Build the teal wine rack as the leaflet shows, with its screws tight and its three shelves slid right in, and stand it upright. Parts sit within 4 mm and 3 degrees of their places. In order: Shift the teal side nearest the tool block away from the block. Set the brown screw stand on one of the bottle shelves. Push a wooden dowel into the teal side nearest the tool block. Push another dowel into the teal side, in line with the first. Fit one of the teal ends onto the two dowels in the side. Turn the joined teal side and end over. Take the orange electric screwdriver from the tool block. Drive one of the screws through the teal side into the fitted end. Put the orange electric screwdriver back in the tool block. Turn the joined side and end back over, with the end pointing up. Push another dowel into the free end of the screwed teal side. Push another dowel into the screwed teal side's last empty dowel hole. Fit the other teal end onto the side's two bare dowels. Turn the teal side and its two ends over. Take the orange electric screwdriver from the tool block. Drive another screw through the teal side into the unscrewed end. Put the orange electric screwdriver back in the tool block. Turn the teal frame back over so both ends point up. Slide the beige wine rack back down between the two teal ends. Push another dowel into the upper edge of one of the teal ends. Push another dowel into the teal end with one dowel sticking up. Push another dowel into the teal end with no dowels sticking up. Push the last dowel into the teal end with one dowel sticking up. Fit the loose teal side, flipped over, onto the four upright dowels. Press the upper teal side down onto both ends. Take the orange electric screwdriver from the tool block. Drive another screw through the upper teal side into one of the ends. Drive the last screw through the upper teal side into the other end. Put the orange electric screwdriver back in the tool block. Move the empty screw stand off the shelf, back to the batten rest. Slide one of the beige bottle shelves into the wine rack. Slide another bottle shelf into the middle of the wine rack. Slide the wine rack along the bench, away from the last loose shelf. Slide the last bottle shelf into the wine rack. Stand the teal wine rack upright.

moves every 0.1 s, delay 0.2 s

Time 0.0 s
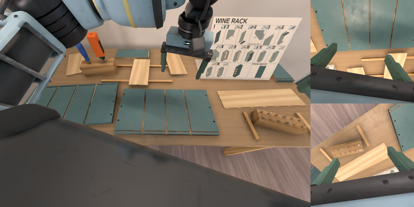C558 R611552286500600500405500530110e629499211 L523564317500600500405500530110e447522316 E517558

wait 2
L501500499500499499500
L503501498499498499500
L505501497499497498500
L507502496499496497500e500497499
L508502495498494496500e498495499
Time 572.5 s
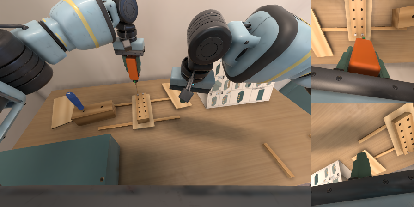C550 R527572311503599517402500518000e600532288 L477570354500600500400500509042e428528295 E500550

L500506500
L500507500
hold
hold
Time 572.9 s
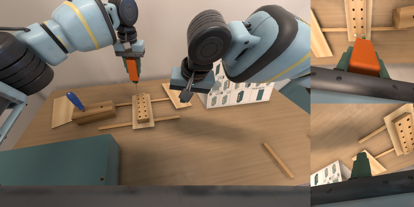C550 R527572312503599517402500518000e600532288 L477571354500600500400500509042e428528296 E500550

L500507501500500500500
hold
hold
hold
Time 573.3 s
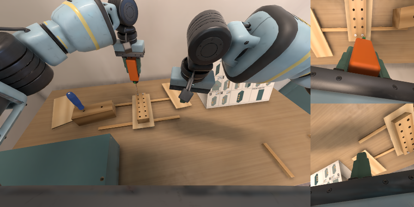C550 R527572312503599517402500518000e600532288 L477571354500600500400500509042e428528296 E500550

hold
L500504501
L500500501
L500493500
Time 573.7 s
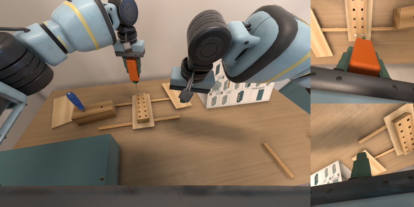C550 R527572312503599517402500518000e600532288 L477571354500600500400500509042e428528296 E500550

L500484500
L500475500
L501472499
L501469499e508480496
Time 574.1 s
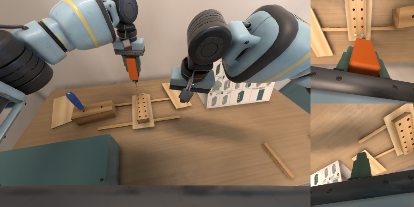C550 R527572311503599517402500518000e600532288 L477567354500600500400500509042e429526295 E500550

L500468500
L500472500
L500481499
L500490500
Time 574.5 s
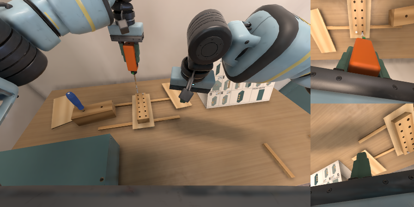C550 R527571311503599517402500518000e600532288 L477554354500600500400500509042e433518294 E500550

L500496500
hold
hold
R500499500
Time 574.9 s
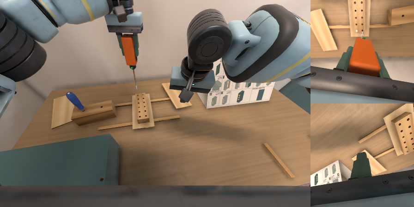C550 R527571311503599517402500518000e600532288 L477551354500600500400500509042e434517293 E500550

R500495500e500492499 L500494500e501495499
R500487500501500500500e500484498 L500486500e502487497
R500479500e500477496 L500477499501500500500e503478496
R500475499e499475496 L500472499501500500500e505475495
R500470499501500500500e499471495 L500467499e508472494
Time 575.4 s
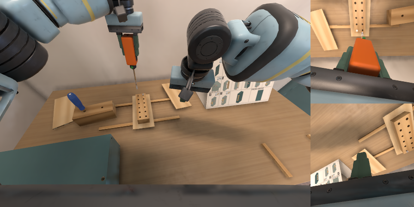C550 R527571313503598518402500518000e600530288 L477551355500600501400500509042e435516294 E500550

R500471499e499471495 L500469499e509472494
R500474500e499472494 L500473499e508473494
R500477500e499473494 L500476500501500500500e508474494
R500480500e499476494 L500479500e508477494
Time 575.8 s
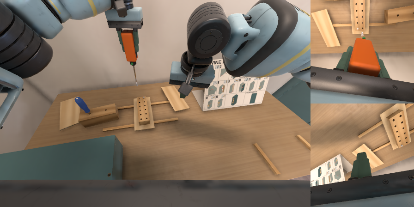C550 R527570316503598519402500518000e599528290 L477548359500600501400500509042e438515295 E500550

R500484499e499480494 L500483500500500500500e510482494
R500484500e499478493 L500483500e515481493
R500487500499500500500e499477491 L500488500499500500500e518481491
R500497500e499488495 L500498501e514491495
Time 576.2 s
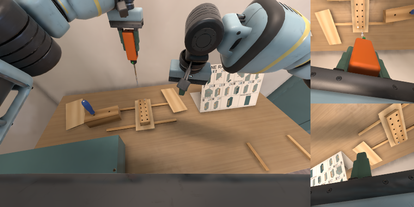C550 R527571321503598519402500518000e599528292 L477550364500600502400500509042e443516297 E500550

R500503500499500500500 L500504501499500500500e507500499
R501504500
R500497501
hold
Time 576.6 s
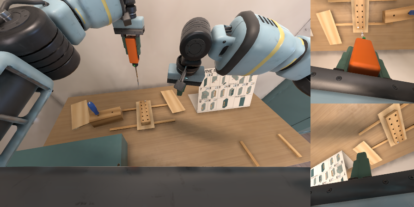C550 R527577325503599516402500518000e599532294 L477557368500600500400500509042e447521300 E500550

hold
B495501504
B483504513
B468508524
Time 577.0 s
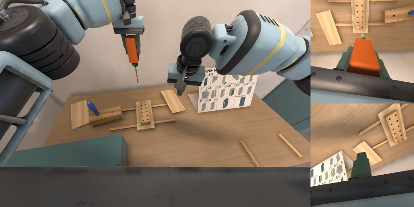C550 R527576325503599517402500518000e598531294 L477555368500600500400500509042e446520299 E500550

B455511533
B448513539
B448513539
B454511535
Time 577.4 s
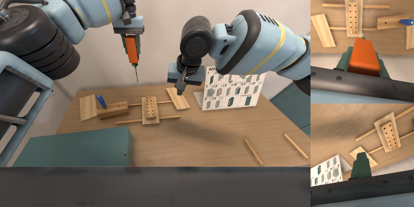C550 R527576325503599517402500518000e597531293 L477555368500600500400500509042e444520295 E500550

B466508526
B481504515
hold
hold
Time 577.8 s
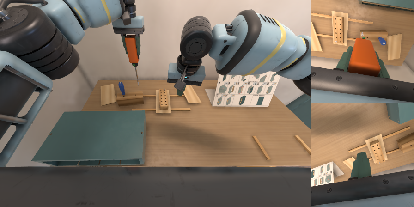C550 R527576325503598517402500518000e599532295 L477555368501600501400500509042e446521300 E500550

hold
hold
hold
hold
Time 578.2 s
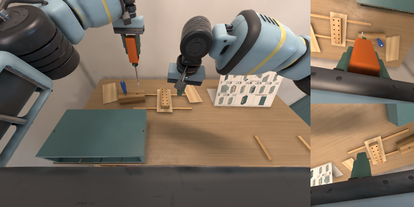C550 R527576325503599517402500518000e599531294 L477556368500600500400500509042e446520299 E500550

hold
hold
hold
R500499499
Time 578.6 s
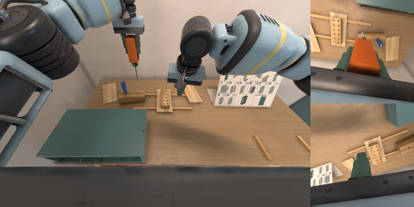C550 R527576325503598517402500518000e599531294 L477555368500600500400500509042e446520299 E500550

R504499499 L501499496
R510499500 L502500491500501500500
R519498501 L503502482500502500500
R528496501 L504502473500503500500
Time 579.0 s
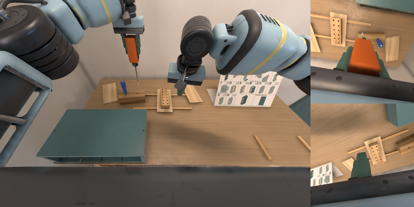C550 R528576325503598517402500518000e601532294 L477555367500600501400500509042e443521300 E500550

R534494500 L504503467500504500500
R537494500 L506503461499505500500
R538495500 L507504456499505500500e468502495
R529496500 L507505453499505500500e471500494
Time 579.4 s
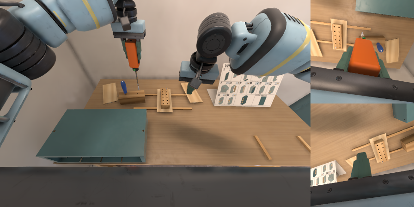C550 R541574325503598517402500518000e611532287 L479557355500600501401500514042e426522300 E500550

R516497500 L507505452499506500500e475501494
R505499500 L507505451499506500500e480502495
L507504451499506500500e485501496
R500500500 L508505452499506500500e487501496
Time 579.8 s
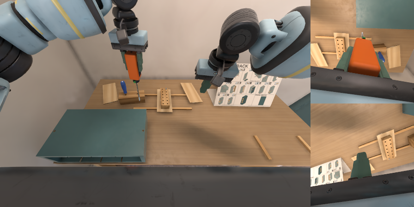C550 R551573326503598517402500518000e617533283 L482560335500600501402499522042e415523297 E500550

L508506452499506500500e490501497
L507507456499505500500
L507509461499504500500
L505507472500503500500
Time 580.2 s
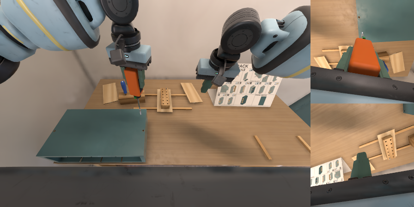C550 R551573326503598517402500518000e617533283 L484562314500600501405500530042e411523296 E500550

L503505482500502500500
L501503492
hold
L500499500
